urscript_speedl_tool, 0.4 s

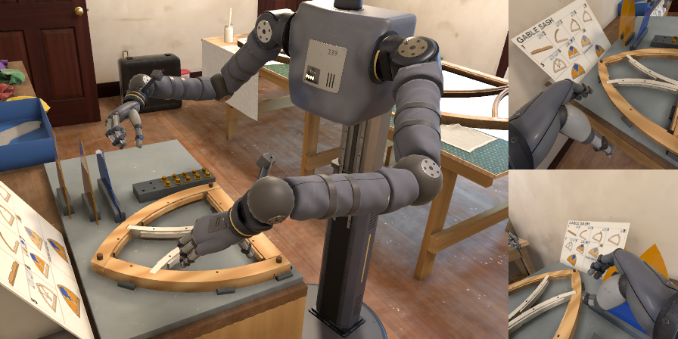R -312 548 1147, 34 67 -66, -68 -31 -66, 33, tips 15 22 125, 23 71 125, 6 71 125, -9 40 66, -21 39 60. L -47 567 722, 8 93 37, 99 -4 -13, 96, tips 15 12 123, 21 -106 124, 4 -106 125, -13 -107 122, -28 -104 102. Base. Camera 761, 2 47 88, 100 -3 0

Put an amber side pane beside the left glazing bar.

speedl(in_tool([-0.147, 0.147, -0.127, -0.67, 0.37, 0.81]), a=5) # right
rq_move(166) # right
set_thumb([0.000, 0.000, 0.000]) # right
set_index([0.000, 0.000, 0.000]) # right
set_middle([0.000, 0.000, 0.000]) # right
set_ring([0.000, 0.000, 0.000]) # right
set_little([0.000, 0.000, 0.000]) # right
speedl(in_tool([0.000, 0.000, 0.000, 0.00, 0.00, 0.00]), a=5) # left
rq_move(0) # left
set_thumb([0.000, 0.000, 0.000]) # left
set_index([0.000, 0.000, 0.000]) # left
set_middle([0.000, 0.000, 0.000]) # left
set_ring([0.000, 0.000, 0.000]) # left
set_little([0.000, 0.000, 0.000]) # left
set_base([0.000, 0.000, 0.000])
